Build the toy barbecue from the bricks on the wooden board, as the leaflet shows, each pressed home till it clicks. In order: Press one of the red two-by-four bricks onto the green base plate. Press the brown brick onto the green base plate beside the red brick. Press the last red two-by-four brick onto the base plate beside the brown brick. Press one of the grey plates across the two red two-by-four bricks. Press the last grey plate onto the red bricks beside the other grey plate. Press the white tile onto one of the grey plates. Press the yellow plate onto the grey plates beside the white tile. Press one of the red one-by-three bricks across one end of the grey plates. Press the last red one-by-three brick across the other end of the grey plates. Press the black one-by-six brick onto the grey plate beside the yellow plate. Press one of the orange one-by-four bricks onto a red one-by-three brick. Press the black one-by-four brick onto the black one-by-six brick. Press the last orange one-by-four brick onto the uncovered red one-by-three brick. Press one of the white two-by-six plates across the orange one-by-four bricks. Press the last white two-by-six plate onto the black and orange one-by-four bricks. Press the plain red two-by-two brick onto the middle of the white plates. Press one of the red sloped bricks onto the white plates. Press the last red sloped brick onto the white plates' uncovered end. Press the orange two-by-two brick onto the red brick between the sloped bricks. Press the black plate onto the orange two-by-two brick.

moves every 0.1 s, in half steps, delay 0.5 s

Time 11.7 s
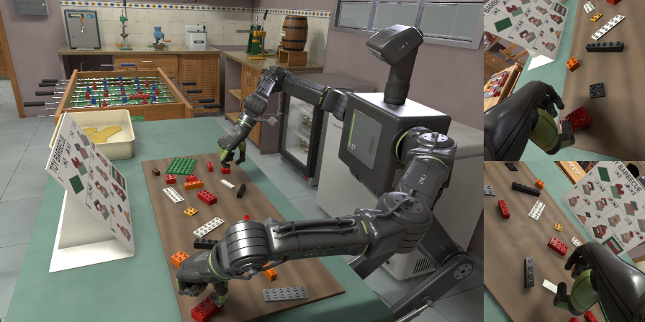C525 R498626503500600500425500434013t517527607i517567608m506543574r490540567l478539560e536567593 L487636373500600500579500438011t517472606i518434608m506457575r490460566l479461560e576588378

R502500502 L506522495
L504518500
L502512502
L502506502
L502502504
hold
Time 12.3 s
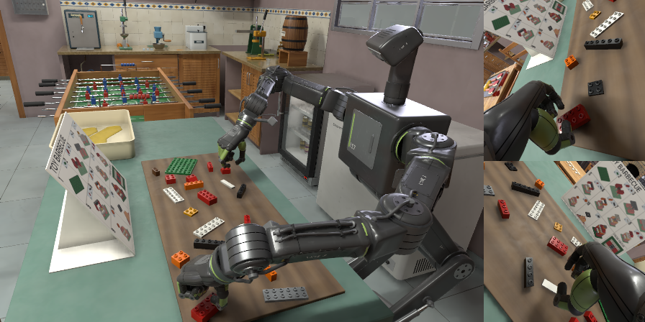C525 R498626503500600500425500434013t517527607i517567608m506543574r490540567l478539560e536567593 L488638372500600500579500438011t517472606i518434608m506457575r490460566l479461560e576590377

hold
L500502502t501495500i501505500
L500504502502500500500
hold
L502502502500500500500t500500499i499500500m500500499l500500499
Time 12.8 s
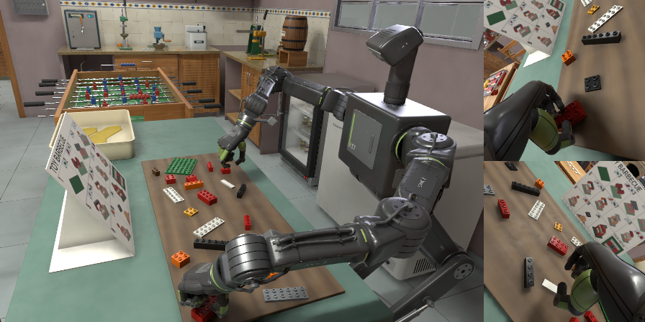C525 R498626503500600500425500434013t517527607i517567608m506543574r490540567l478539560e536567593 L488642372500600500579500438011t517472606i518434608m506457575r490460566l479461560e576591377

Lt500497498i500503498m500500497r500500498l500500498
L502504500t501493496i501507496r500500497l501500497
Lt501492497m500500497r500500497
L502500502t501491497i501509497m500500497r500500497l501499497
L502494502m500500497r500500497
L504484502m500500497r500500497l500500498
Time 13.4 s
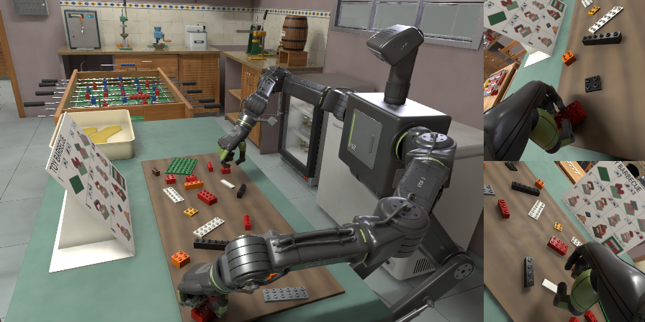C525 R498626503500600500425500434013t517527607i517567608m506543574r490540567l478539560e536567593 L488642372500600500579500438008t517470607i518437608m506457575r490460566l479461560e576592378

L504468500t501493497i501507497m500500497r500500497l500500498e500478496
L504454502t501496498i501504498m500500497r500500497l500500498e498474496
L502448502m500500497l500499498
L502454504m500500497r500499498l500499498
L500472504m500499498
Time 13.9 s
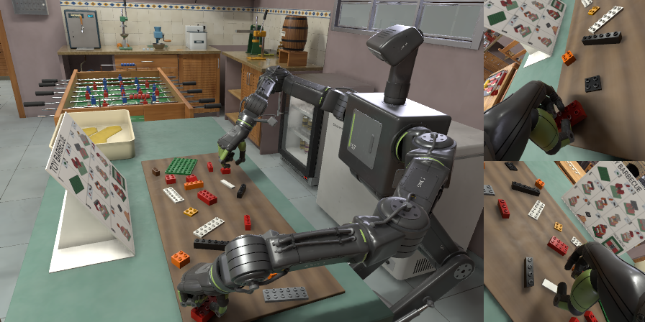C525 R498626503500600500425500434013t517527607i517567608m506543574r490540567l478539560e536567593 L488642372500600500579500438007t517469606i518438608m506456570r490460562l479460556e576591378

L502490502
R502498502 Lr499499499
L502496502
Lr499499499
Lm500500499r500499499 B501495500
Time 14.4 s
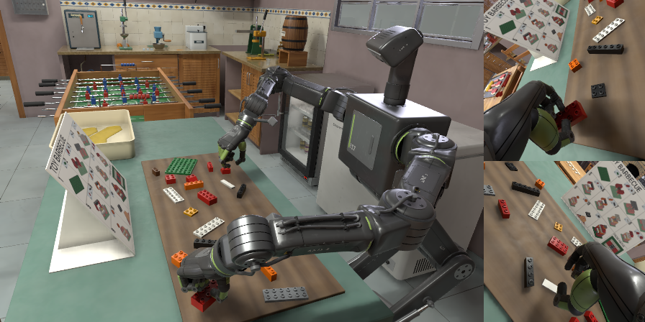C525 R498626503500600500425500434013t517527607i517567608m506543574r490540567l478539560e536568593 L488631372500600500579500439007t517469607i518438608m506456565r490460558l479459553e577586377

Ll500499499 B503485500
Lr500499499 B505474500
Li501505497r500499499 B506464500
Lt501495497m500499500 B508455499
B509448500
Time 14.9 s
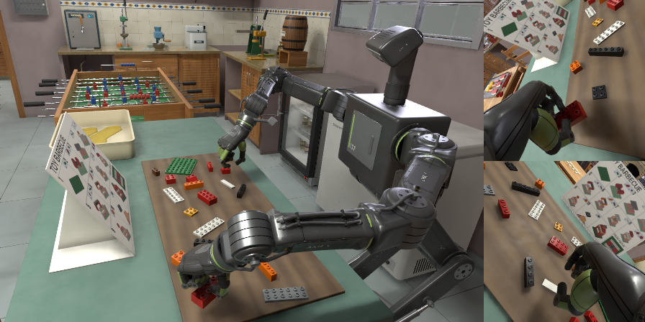C525 R498626503500600500425501434013t517527607i517567608m506543574r490540567l478539560e536568593 L488630372500600500579500438008t517469607i518438608m506455564r490458557l478459552e576586377

Lt500495497 B510443500
Li501506497 B511439500
B511437500
Lt500494497i501507497 B511436500
Lt500493497 B511438499
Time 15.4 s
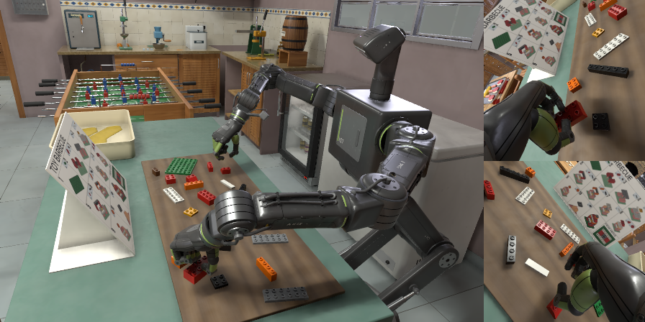C525 R491626521500600500425500434013t517527607i517567608m506543574r490540567l478539560e531568609 L481630390500600500579500438008t517469607i518438608m506455563r490457556l478458551e570586392

B511440499
L502498500i501508497 B510445500
B509452500
B507460500
B505469500
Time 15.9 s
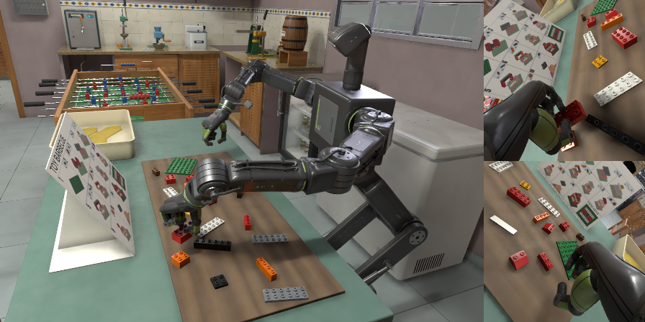C525 R478626553500600500425500434013t517527607i517567608m506543574r490540567l478539560e518568640 L468630422500600500579500438008t517469606i518438608m506455563r490457556l478458551e558586424

Lt500496498i501505497 B504479500
B502490500
hold
Lm500501501r500500501
hold
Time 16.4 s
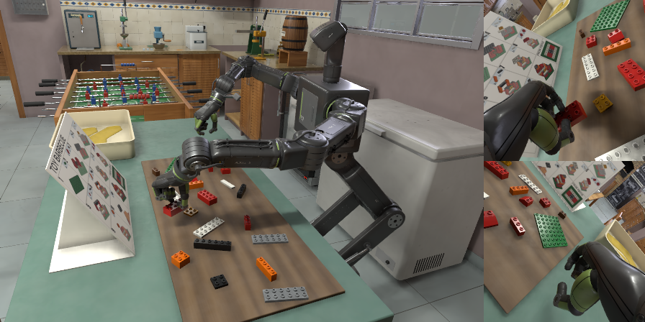C525 R468626580501600500425500434013t517527607i517567608m506543574r490540567l478539560e508568668 L458630448500600500579500438008t517469607i518438608m506455563r490457556l478458551e547586451

hold
hold
R498496516500502500500 L500494516500490500500
R495494531500506500500 L501492530500478500500
R495490545498510500500 L503490544500466500500
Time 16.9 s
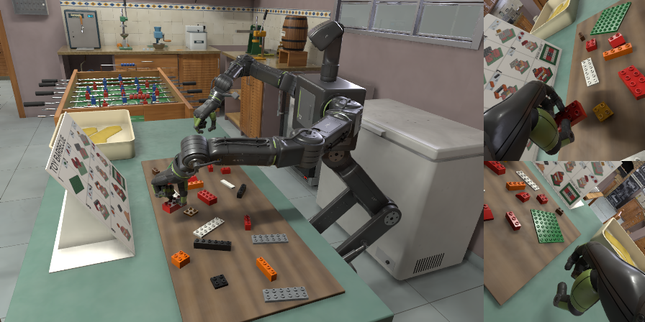C525 R467626582500600500425500434013t517527607i517567608m506543574r490540567l478539560e505568673 L457631451500600501579500438008t517469607i518438608m506455563r490457556l478458551e545586456

R492490559498512500500 L500488558500456500500
R487496568500514500500 L499488572500448500500t500495498i501506497
R485502570500514500500 L496488581502442498500t500493497i501507496m500500499r500500499
R488504562500512500500 L495490583502440500500t500492497i501508496
R491504549500510500500e525504524 L496492581500440500500t500491496i502509496m500499499e477474514
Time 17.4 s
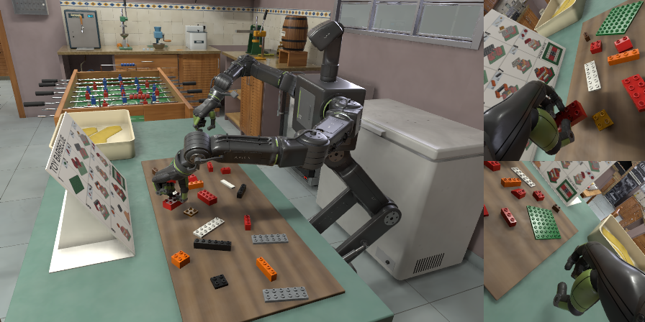C525 R466625587500600500423500436013t517527607i517567608m506543574r490540567l478539560e507568675 L456630455500600500585500448008t517469607i518438608m506456564r490457557l478458551e548586454

R494504535e518500514 L496494581502436500500i502510495e458474524
R496502521500504500500 L494494581502434500500
R499500512 L493496585500432500500t501490495
L495500585500432498500
L495504585500432498500
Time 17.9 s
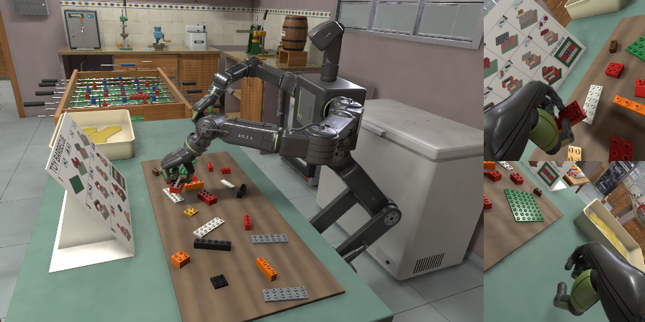C525 R462625604500600499416500446013t517527607i517567608m506543574r490540567l478539560e516571686 L455627475500600500600500497008t517469607i518438608m506456563r490457556l478458551e553581451

R502498500 L495506585500432500500e419494593
L495510585500432500500e421500607
L495512585500432498500e430506616
L494514581500436498500
L494512575500440500500
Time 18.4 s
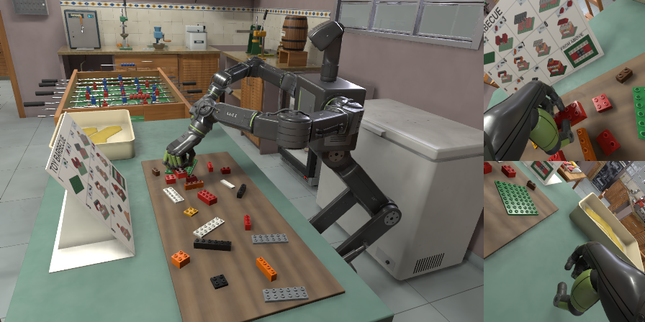C525 R461626608501600499415500448013t517527607i517567608m506543574r490540567l478539560e519572688 L452627499500600500583500556008t517469607i518438608m506455563r490457556l478458551e537577463

L496516563500450500500
L499524546500464500500
L501526526500478500500
L503522508500490500500
L502512500
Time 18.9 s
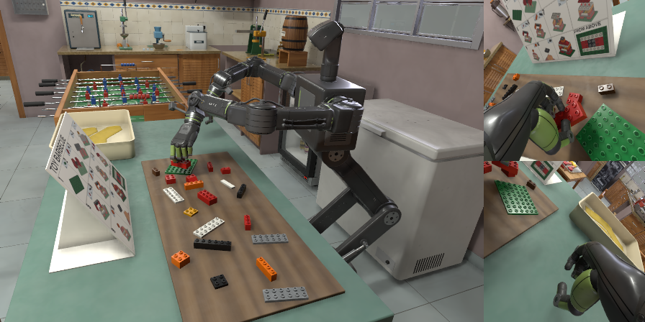C525 R461626608500600499415500448013t517527607i517567608m506543574r490540567l478539560e519571688 L450630522500600499534501594008t517469607i518438608m506455563r490457556l478458551e518577491

L502504498
hold
hold
hold
hold
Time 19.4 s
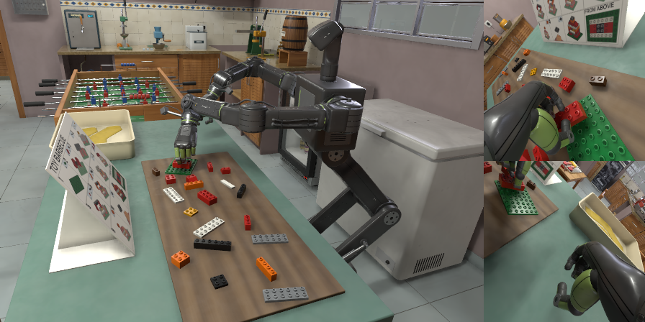C525 R461626608500600499415500448013t517527607i517567608m506543574r490540567l478539560e519571688 L449636531500600499509501600008t517469607i518438608m506455563r490457556l478458551e512583510

R502498496 L504498496
L503498494
R504496496
hold
hold
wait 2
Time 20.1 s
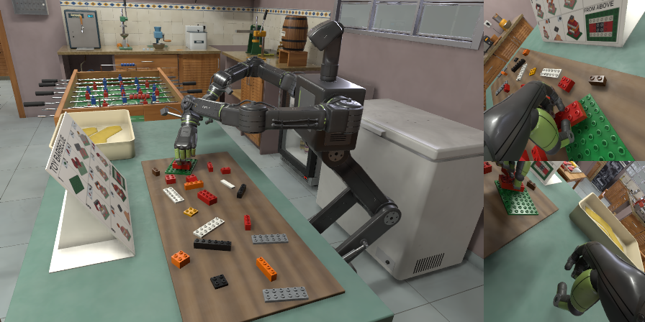C525 R461626608500600499415500448013t517527607i517567608m506543574r490540567l478539560e518571688 L449637531500600499509501600008t517469607i518438608m506455563r490457556l478458551e512583509

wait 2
L491498507500498500500
L482498516500494500500
L487500513
L496502502
L502504496
L505504493
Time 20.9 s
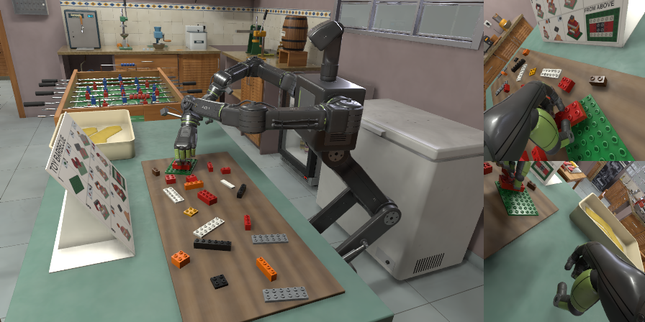C525 R461626607500600499415500448013t517527607i517567608m506543574r490540567l478539560e518571688 L449637531500600499509501600008t517469607i518438608m506455563r490457556l478458551e512583509

R502498498 L507504493
L508506495
L506514497
L504522498
L504532498502500500500
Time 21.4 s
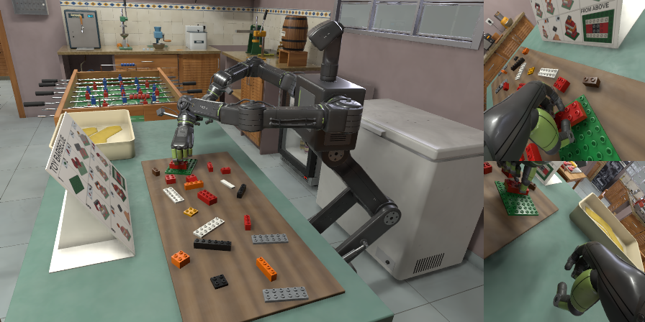C525 R461626608500600499415500448013t517527607i517567608m506543574r490540567l478539560e518571688 L446638533500600499507501600008t517469607i518438608m506455563r490457556l478458551e512584515

L504540498
Li502510497
hold
L502518496
L502504496e498496502
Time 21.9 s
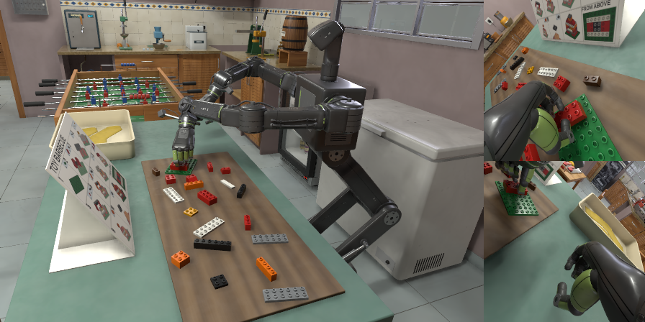C525 R461626608500600499415500448013t517527607i517567608m506543574r490540567l478539560e518571688 L447639532499600499507501600008t517469606i518437607m506455563r490457556l478458551e512585514

L502500496e498494502
Le498498502
hold
hold
L504502500t501493497i501507497
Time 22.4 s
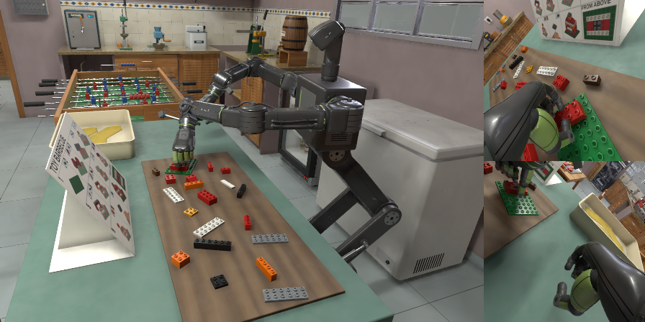C525 R461626608500600499415500448013t517527607i517567608m506543574r490540567l478539560e518571688 L447640532499600499507501600008t517469606i518437606m506455563r490457556l478458551e512586514

L504500500t500497499i500502499
L504498500t500501500i500499500
L504496500t500504500i500497500
L504486498i500496500
L502478496500502500500m500500501r500500501
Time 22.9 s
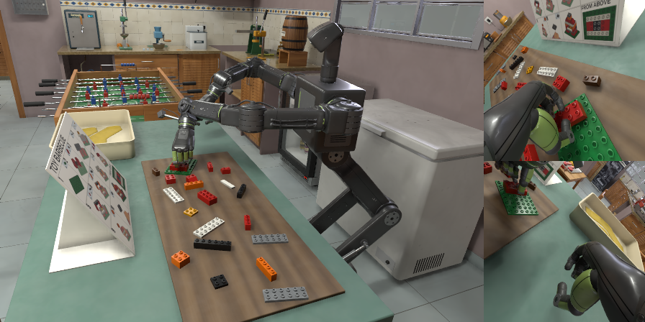C525 R461626608501600499415500448013t517527607i517567608m506543574r490540567l478539560e518572688 L447640532499600500507501600008t517469607i519438608m506455563r490457556l478458551e512585514

L493472493500510500500i499498500m500501505r500502504l500500503
L485472490500522500500m500500506r500501504l501502505
L472478483500536500500m500500506r500502507l501503505
L461490476500548502500m500500506l501502504
L457498472500554502500m500501505r500501505l500500503
L459502474502554502500m500501504r500500502l500500502
L461504476502550502500r500500502l500500502e507498467
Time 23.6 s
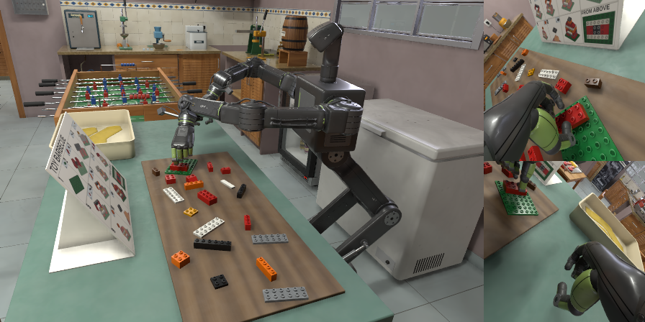C525 R461626608500600499415500448013t517527607i517567608m506543574r490540567l478539560e518572688 L446636531500600500510500599014t517473607i518434607m506455564r490458557l478458551e512583513

L464506478500546502500
L468508481500538502500
L478514486502528502500
L487516491502518502500
L495514494500508500500
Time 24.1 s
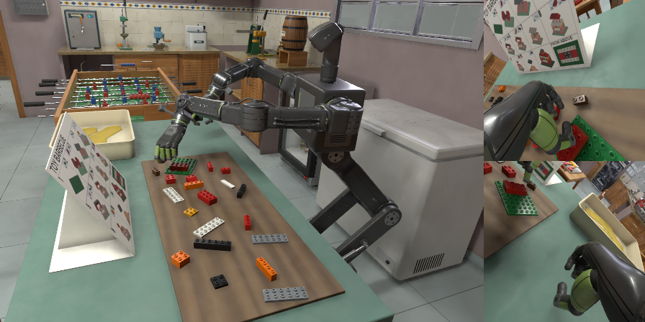C525 R461626608500600499415500448013t517527607i517567608m506543574r490540567l478539560e518572688 L435634525500600500551500586013t517473607i518433607m506456573r490460565l479460558e513581504

hold
L502500500
L502498498500500502500
hold
hold
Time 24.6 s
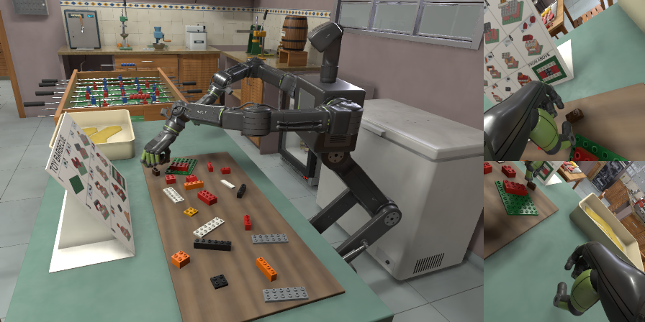C525 R461626608500600499415500448013t517527607i517567608m506543574r490540567l478539560e518572688 L428637521500600500575500566013t517473607i518433607m506456574r490460566l479461559e515583499

L500506504t501498500
L499514508500502500500t500497499i500502499m500500499r500500499
L499516506t500497500i500503500m499500500r499500500
L500516502t500498499i500502499m500500499r500500499
L502512500t500497499i500503499m500500498r500499498l500500498
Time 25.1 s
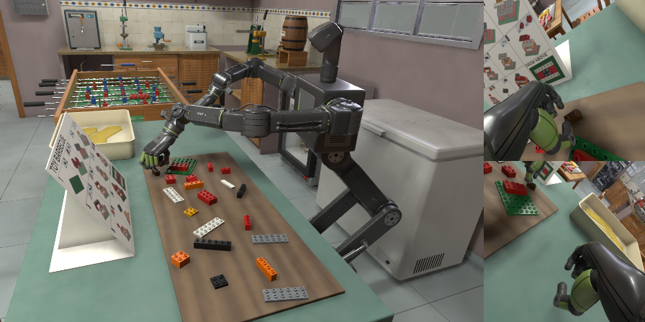C525 R461626608500600499415500448013t517527607i517567608m506543574r490540567l478539560e518572688 L427638521500600500577500564013t517473607i518433607m506456574r490460566l479461559e515583499

L504506500t500501500i500501500m500500501r501500500l500501500
Lt500499500i500503500m500500499r500500499l500500499
Lt500501501i500500501m500500502r500500501l500500501
L502498498
Li500499501r500500501
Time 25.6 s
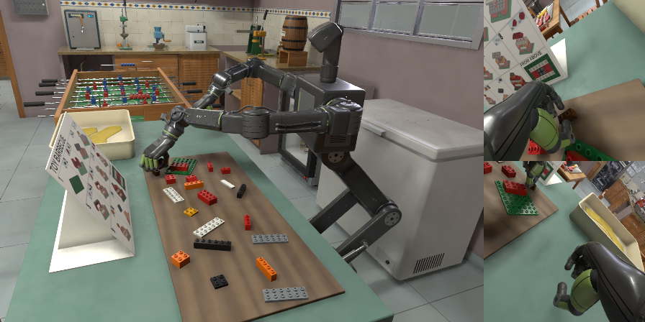C525 R461626608500600499415500448013t517527607i517567608m506543574r490540567l478539560e518572688 L426642522500600500577500564009t517470606i518435607m506456574r490460566l479461559e514586501

Lt500495500i500504500
hold
Li500505500
L502498498t500502499i500501499
Lt501499498i501503498m500500499r500500499
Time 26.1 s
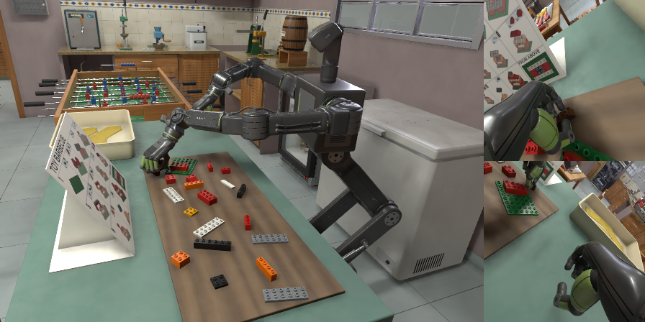C525 R461626608500600499415500448013t517527607i517567608m506543574r490540567l478539560e518572688 L426643522500600500577500564008t517470606i518436607m506457574r490460565l478461559e514586501

Lt501496497i501505497m500500497r500500497l501500497
Lt501494498
Li501505498m500500497r500500497
L502496500i501506498m500500497r500500497l501499498
L502488498t500495498m500500497l501499498
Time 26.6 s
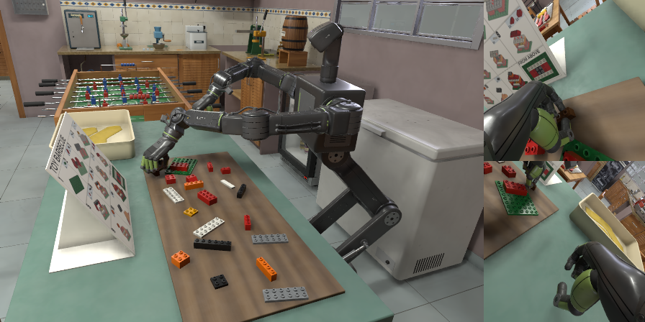C525 R461626608500600499415500448013t517527607i517567608m506543574r490540567l478539560e518572688 L426643522500600500577500564005t517468606i518439608m506457574r490460566l478461559e514586501

L504476498t500494498m500500497r500500497l500500498
L506460499502502500500m500500497r500500497l500500498
L509448505502508500500
L524452520500526500500m500500497r500499498l500499498e511466469
L540462534500546500500e519472448
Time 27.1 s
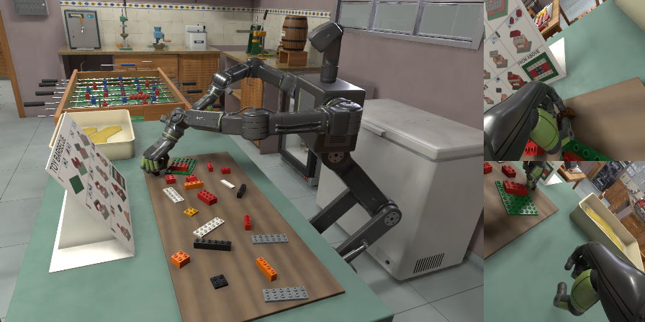C525 R461626608500600499415500448013t517527607i517567608m506543574r490540567l478539560e518572688 L426643522500600500577500564003t518467606i518440608m506456570r490460561l479460555e514586501

L547478541500554500500e519490448
L547492543500556500500m500499498r499499499l500499499e519500454
L545500542500554500500e516506462
L542504538502548500500e515508468
L533504531502540500500m500499499r500499499e512508477
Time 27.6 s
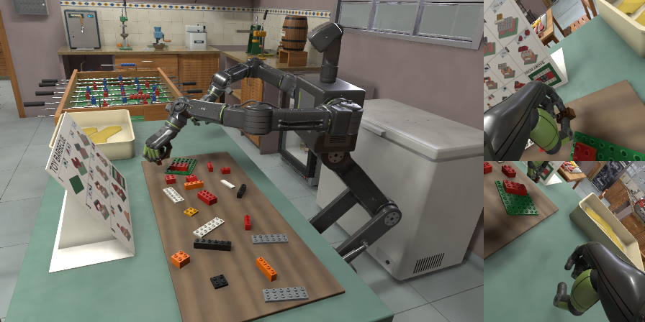C525 R461626608501600499415500448013t517527607i517567608m506543574r490540567l478539560e518572688 L429632526500600500586500552003t517466606i518440608m506456565r491459558l479459552e515580497

L526506521502532500500e507508485
L518508514502520500500
L511510509500512500500
hold
L504500500
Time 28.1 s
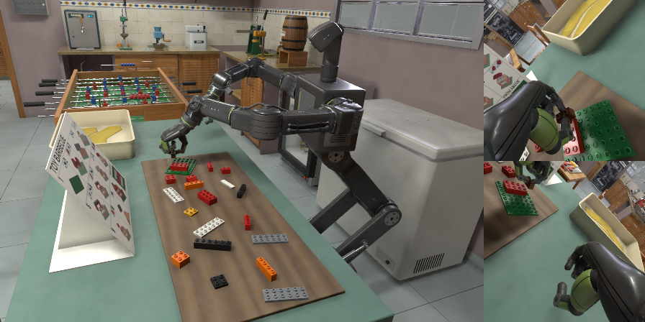C525 R461626608500600499415500448013t517527607i517567608m506543574r490540567l478539560e518572688 L441631537500600500600500505004t517466606i518440608m506455563r490458557l478458551e521579485

hold
hold
hold
hold
hold
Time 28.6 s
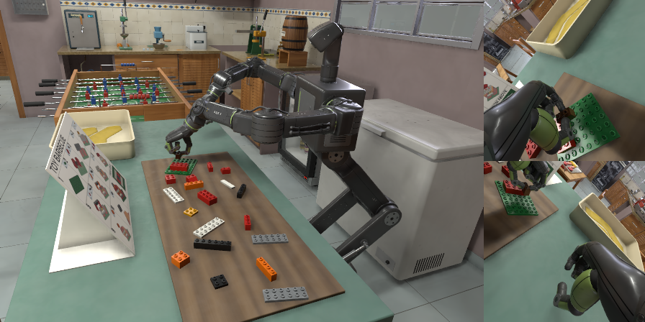C525 R461626608500600499415500448013t517527607i517567608m506543574r490540567l478539560e518572688 L444634541500600500600500491004t517466606i518440608m506455562r490458556l478458551e522581482

L508502497
L512510495500498502500
L510518495
L504522498
L502518496
L501510494
L501506494
L500504498
L498504498
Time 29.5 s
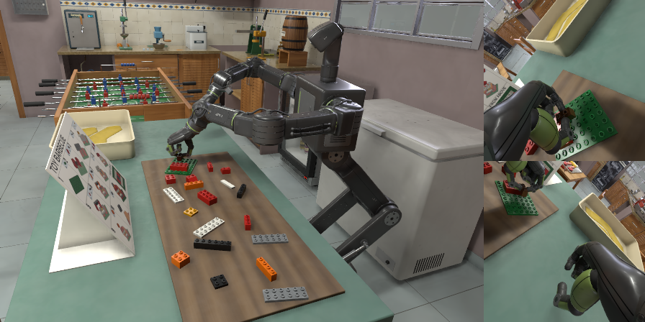C525 R461626608500600499415500448013t517527607i517567608m506543574r490540567l478539560e518572688 L445636540499600500600501492004t517466606i518440608m506455562r490458556l478458551e523582481

L498506500
L500504500
L502502498
hold
hold
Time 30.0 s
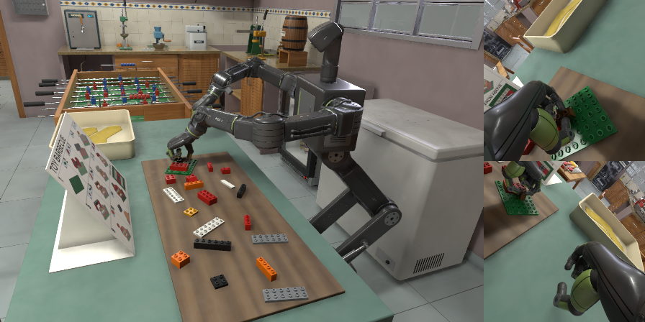C525 R461626608500600499415500448013t517527607i517567608m506543574r490540567l478539560e518572688 L445640539500600500600501492004t517466606i518440608m506455562r490458556l478458551e523584481

hold
L502506498t502492496i502509495r500499500
L502510498t502491496i502510495
L502512500
L502510500t501490496i501510495
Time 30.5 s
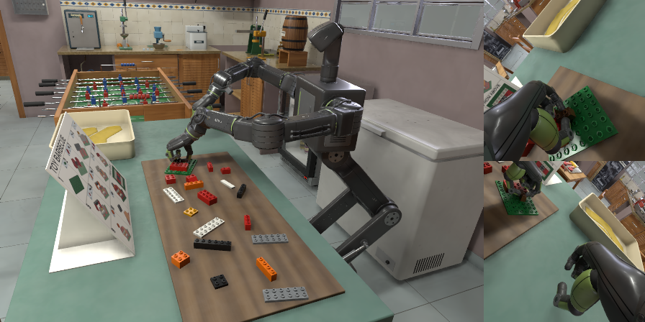C525 R461626608500600499415500448013t517527607i517567608m506543574r490540567l478539560e518572688 L444641539499600500600501492004t517466606i518440608m506455562r490458556l478458551e522585481

L504510500
hold
L502506498
L502502498
hold
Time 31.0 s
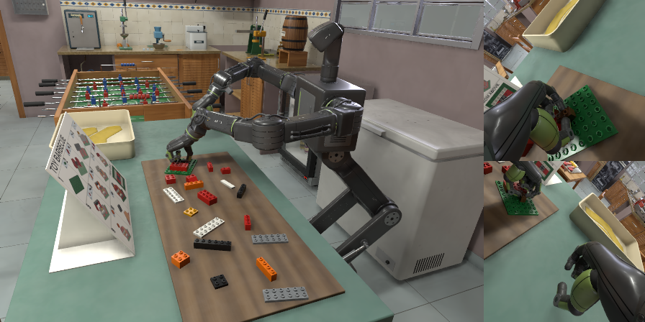C525 R461626608500600499415500448013t517527607i517567608m506543574r490540567l478539560e518572688 L444642539499600500600501492004t518467606i519440607m506455562r490457556l478458551e522586481

hold
L502498498
hold
hold
hold
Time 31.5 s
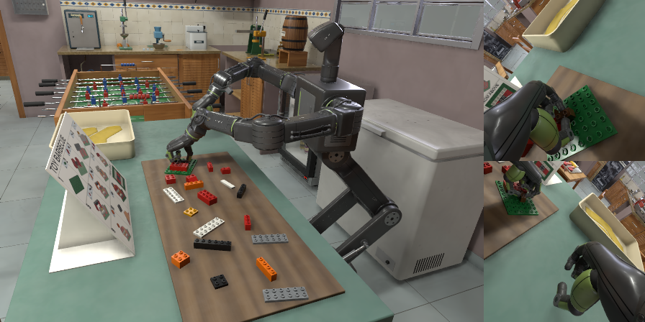C525 R461626608500600499415500448013t517527607i517567608m506543574r490540567l478539560e518572688 L444642539499600500600501492004t517467606i518441607m506455562r490457556l478458551e522586481

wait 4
Lt501493497i501507497
Lt500498499i500502499
Lt500501500i500499500
Lt500504501i500496500
Lt500505501i499495500
hold
Lt500501499m500501504r500501502l500501501
Lt500500499i500499500m500502507r500503504l501503503
Lm500501508r500502506l501502505
L504494500m500501507r500501503l500501503
L504492498m500500505r500500502l500500502
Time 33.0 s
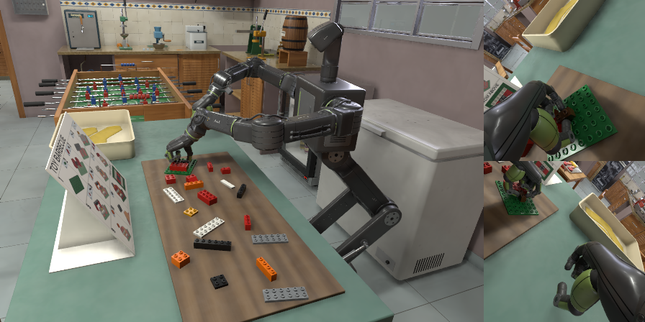C525 R461626608500600499415500448013t517527607i517567608m506543574r490540567l478539560e518572688 L444642539500600500600500492011t517471607i518436608m506455562r490457556l478458551e522586481

L504484498r500500502l500500502
L504474496500498500500
L509464485500494500500m500500501r500500502
L519462468500488500500r500500502l500500502
L536468438500478500500r500500502
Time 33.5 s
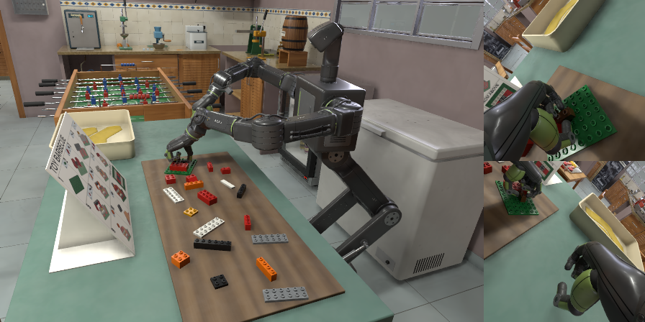C525 R461626608500600499415500448013t517527607i517567608m506543574r490540567l478539560e518572688 L444642539500600500600500492011t517472606i518435608m506457572r490459562l479461556e522586481

L549476414500468500500e544484439
L555484406502464500500r500500501e550484439
L556490404500462498500
L554498404500462498500
L554502404500462498500
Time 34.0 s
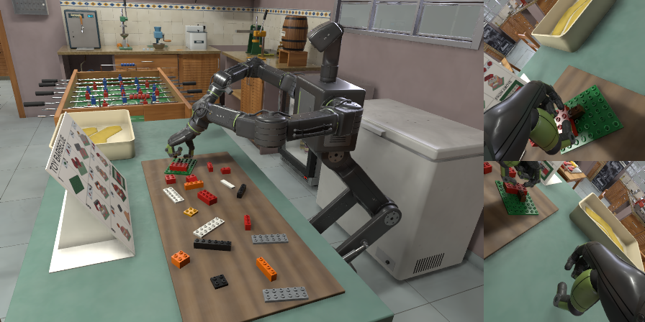C525 R461626608500600499415500448013t517527607i517567608m506543574r490540567l478539560e518572688 L447634534499600500600501499011t517472606i518435608m506457574r490459564l478461558e524582478

L554508404500462498500
L553512406500464498500e554502460
L551514412500466498500e555498464
L546514421500470498500
L538516438500476498500
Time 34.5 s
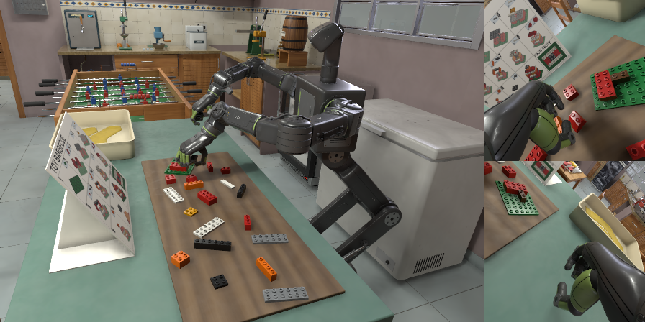C525 R461626608500600499415500448013t517527607i517567608m506543574r490540567l478539560e518572688 L462632509499600501594501533011t517472606i518435608m506457574r490459566l478461559e538580462

L528512455500482500500
L517514472498488500500
L509512485498494498500
L503506494500498498500
hold
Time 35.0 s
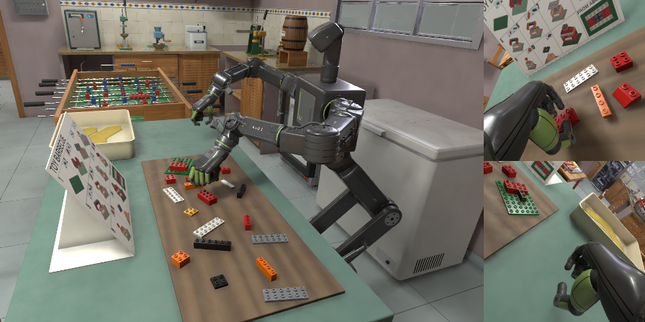C525 R461626607500600499415500448013t517527607i517567608m506543574r490540567l478539560e518572688 L475635485500600501579500561011t517472606i518435608m506457574r490459566l478461559e554581451

hold
hold
hold
hold
L500498504
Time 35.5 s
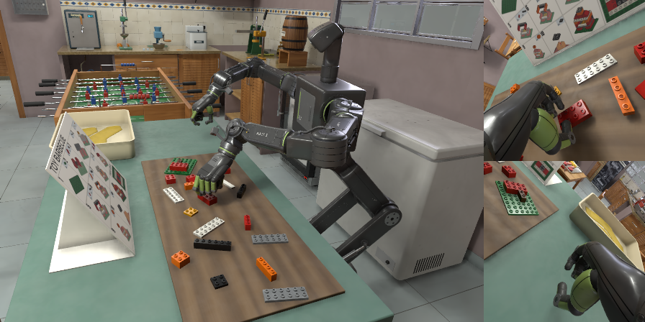C525 R461626607500600500415500448013t517527607i517567608m506543574r490540567l478539560e518572688 L478639479500600501574499567011t517472606i518435608m506457574r490459566l478461559e559583449

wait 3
L498498504
L493498507498498502500
L494504505
L500512502
L502514500
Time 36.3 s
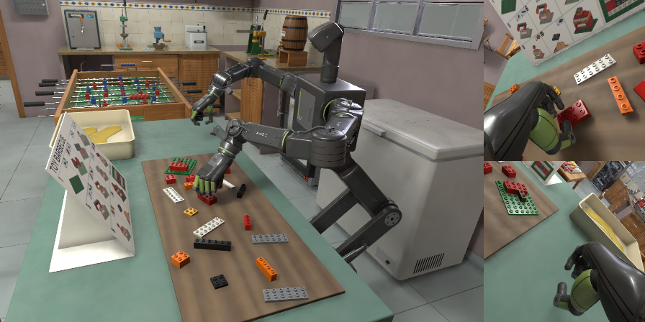C525 R461626607500600500415500448013t517527607i517567608m506543574r490540567l478539560e518572688 L478638479500600500574499567011t517472606i518435608m506457574r490459566l478461559e558583449

L502510500
hold
L502500500
hold
hold
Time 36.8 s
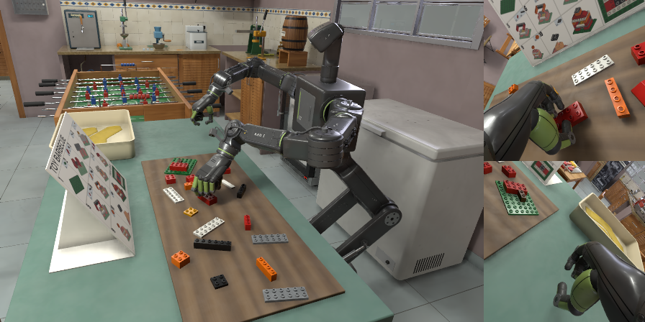C525 R461626607500600499415500448013t517527607i517567608m506543574r490540567l478539560e518572688 L477640480500600500573501568011t517472606i518435608m506457574r490459566l478461559e557583450

Lt500495500i500504500
hold
Li500504501
Lt500500499i500501500
Lt501497498i501504498m500500498r500500498l501500499
Lt501493496i501507496m500500497r500500497l501500497
L502494500t501492496m500500497
L502482500t501490496i501508496m500500497r500500497
